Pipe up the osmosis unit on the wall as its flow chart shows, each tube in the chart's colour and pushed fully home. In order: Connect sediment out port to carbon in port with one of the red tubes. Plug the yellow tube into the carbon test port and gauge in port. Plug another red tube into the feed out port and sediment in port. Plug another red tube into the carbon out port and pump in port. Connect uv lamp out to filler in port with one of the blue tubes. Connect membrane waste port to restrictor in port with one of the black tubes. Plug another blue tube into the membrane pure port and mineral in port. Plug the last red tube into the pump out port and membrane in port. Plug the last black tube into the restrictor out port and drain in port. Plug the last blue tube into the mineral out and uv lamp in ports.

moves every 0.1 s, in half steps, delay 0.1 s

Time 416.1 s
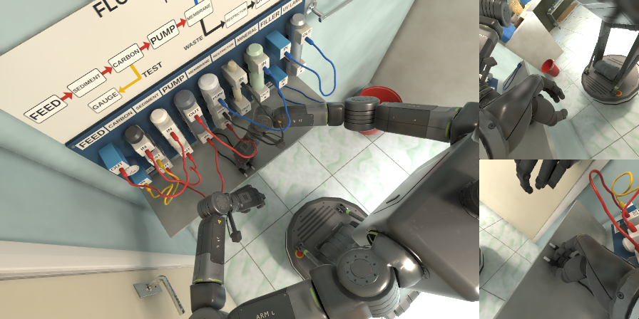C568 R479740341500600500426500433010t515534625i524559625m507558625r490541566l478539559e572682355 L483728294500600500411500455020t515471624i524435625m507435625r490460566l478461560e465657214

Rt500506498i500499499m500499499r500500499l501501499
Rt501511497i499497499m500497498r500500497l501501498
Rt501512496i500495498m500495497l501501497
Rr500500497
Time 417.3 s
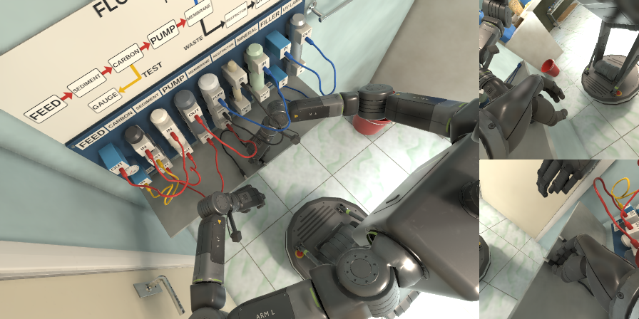C568 R496737344500600501426500433000t516543622i523555624m506554623r490541558l478541553e589686368 L483728294500600500411500455020t515471624i524435625m507435625r490460566l478461560e465657214

R607500522e602524533
R599502519t499491503i501503501m501503502r500500501l500500501
R565500513t499496503i501498501m501499502r500498509l501498508
hold
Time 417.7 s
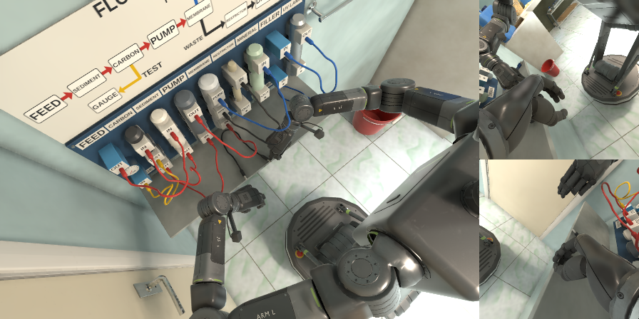C568 R514738348500600501426500433001t515539624i523556625m506555625r490541560l478540554e607689374 L484728294500600500411500455020t515471624i524435625m507435625r490460566l478461560e465657214

R504498500t500503501i500495500m500496500
Rt500501500i500499500m500499500
R502498501500502500500t500506498i499497499m500497499r500500499
Rt501511496i499495498m499495498r500500497l500500497
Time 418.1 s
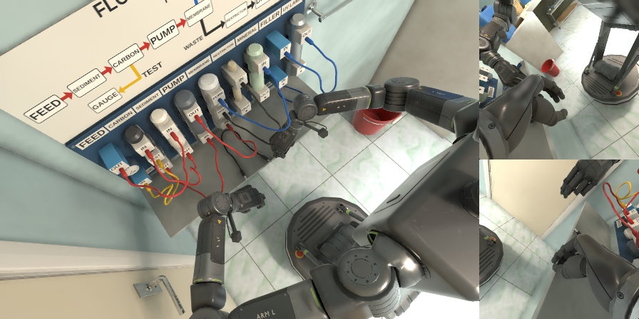C568 R514738348500600500426500433000t515541625i524553625m506552625r490540566l479539559e607689374 L483728294500600500411500455020t515471624i524435625m507435625r490460566l478461560e466657214

Rt501512496i499494498m499494497
Rt500505498i500497499m500497498r500500497l501500497
Rt500501500i500499500m500499500
Rt500497500i500503500m500504500r500501500l501500500
Rt500490500i500509500m500510500r500500502l500500502
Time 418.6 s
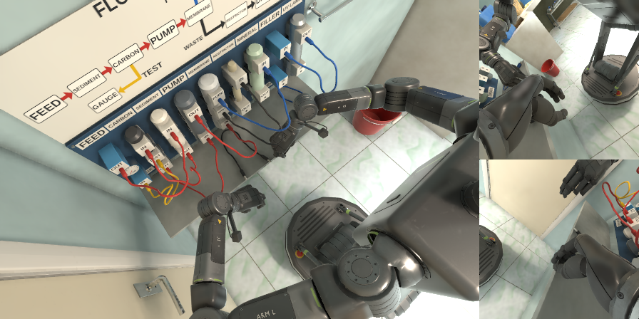C568 R514738348500600500425500434000t515543624i524551625m506551625r490540562l479539556e607689374 L483728294500600500411500455020t515471624i524435625m507435625r490460566l478461560e465657214

Rt500487500i501512500m500513500l500499502
Ri500510501r500500502l500500502
Ri500506500r500500502l500500502
Ri499502500
